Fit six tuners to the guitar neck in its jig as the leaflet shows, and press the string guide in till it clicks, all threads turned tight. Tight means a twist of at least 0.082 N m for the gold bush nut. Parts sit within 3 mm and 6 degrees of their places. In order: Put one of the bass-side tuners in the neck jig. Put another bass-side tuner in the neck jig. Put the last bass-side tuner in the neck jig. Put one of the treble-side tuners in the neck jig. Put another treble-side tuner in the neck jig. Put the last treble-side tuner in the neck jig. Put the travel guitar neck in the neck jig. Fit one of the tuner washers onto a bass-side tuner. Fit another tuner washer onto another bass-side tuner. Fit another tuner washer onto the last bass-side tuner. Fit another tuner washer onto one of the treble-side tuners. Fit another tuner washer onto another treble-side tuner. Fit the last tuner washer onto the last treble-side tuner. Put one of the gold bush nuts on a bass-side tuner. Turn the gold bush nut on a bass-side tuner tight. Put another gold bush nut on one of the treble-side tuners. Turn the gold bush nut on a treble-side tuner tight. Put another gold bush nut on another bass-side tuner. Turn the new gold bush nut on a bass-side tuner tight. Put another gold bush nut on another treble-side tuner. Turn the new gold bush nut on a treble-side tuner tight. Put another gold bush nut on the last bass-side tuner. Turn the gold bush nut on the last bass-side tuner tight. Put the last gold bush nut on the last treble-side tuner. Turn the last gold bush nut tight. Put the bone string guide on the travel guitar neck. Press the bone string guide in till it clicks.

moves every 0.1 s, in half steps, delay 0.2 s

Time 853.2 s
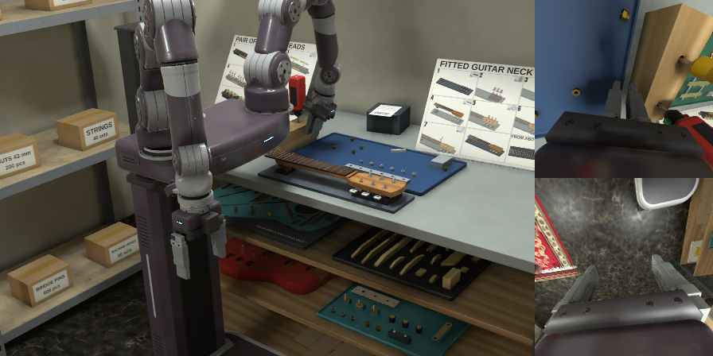C523 R459677545500600499563500578094e452553566 L527684761474594522430466562014e529564731

L498528508
L497522507
L493518504
L495514503499500498500
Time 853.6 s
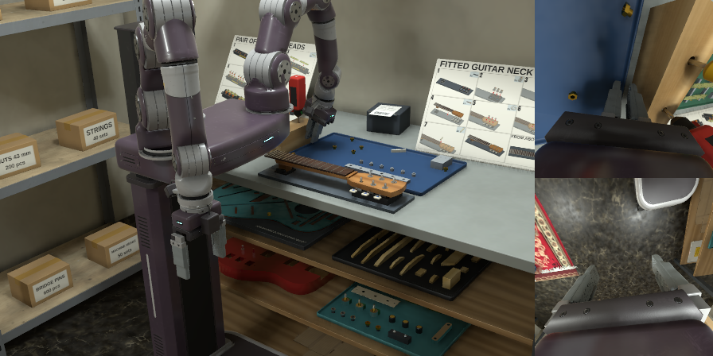C523 R459677545500600500563500578094e452553566 L527690763474594523429466562014e529570733

L499508498497500495500
L506502494496500493500
L508500493493500492500
L508502493492500491500
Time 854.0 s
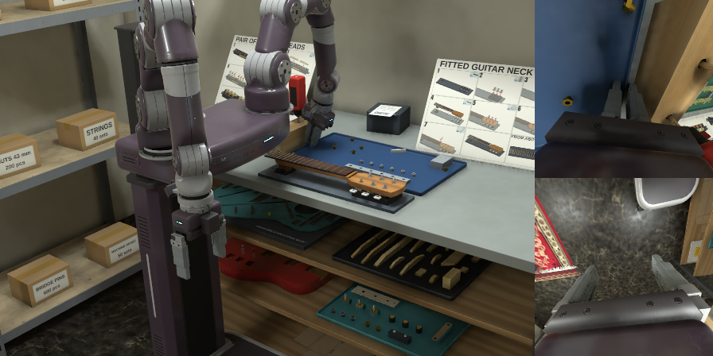C523 R459677545500600500563500578094e452553566 L526693763476595521429468562014e529571734

L508502490492500491500
L510502489492500491500
L510504489492500491500
L509502492491500489500
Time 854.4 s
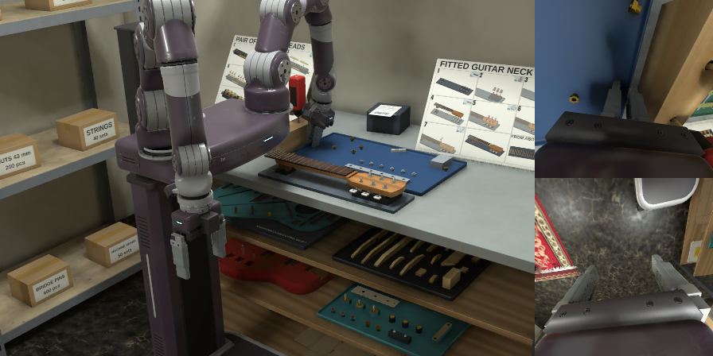C523 R459677545500600500563500578094e452553566 L528693762482597516427476564014e528570736

L508502490491500489500
L508504490492500491500
L509502492492500491500
L508500493492500491500
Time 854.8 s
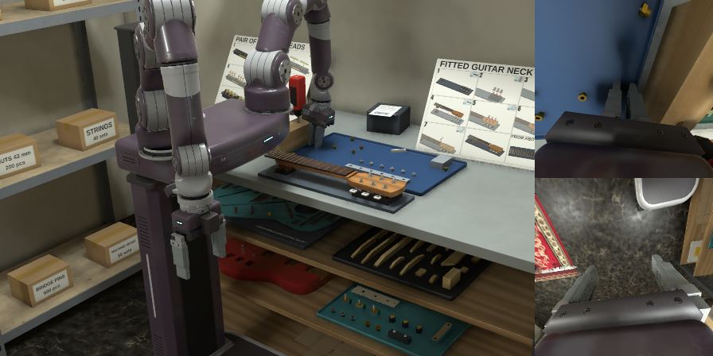C523 R459677545500600500563500578094e452553566 L530693760489599510426485565014e528569740

L507500491492500491500
L507500491492502491500
L508502490492502491500
L508502493493500492500e467518457
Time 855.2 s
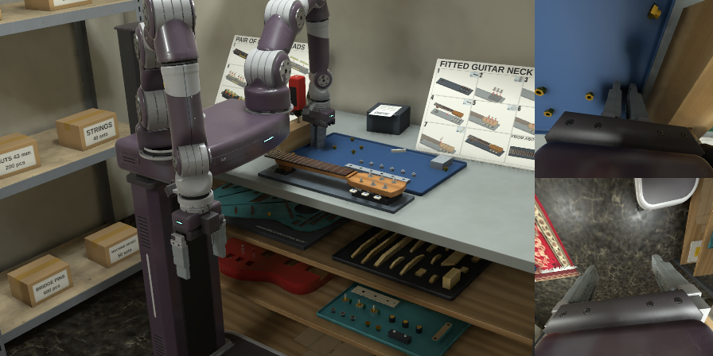C523 R459677545500600500563500578094e452553566 L532693758496600504425494566014e528567744

Re500500500
L505496488494500494485
hold
hold
